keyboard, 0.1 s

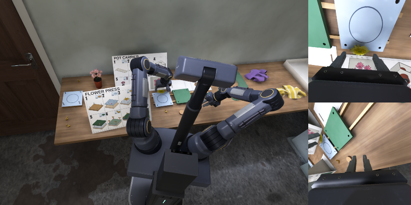R 460 1077 830, -46 88 16, 82 48 -31, 20. L 161 1125 998, -6 97 22, -97 0 -24, 83. Base. Camera 1172, 7 79 60, 100 -9 0

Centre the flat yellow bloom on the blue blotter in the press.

L> f5 w1 x3
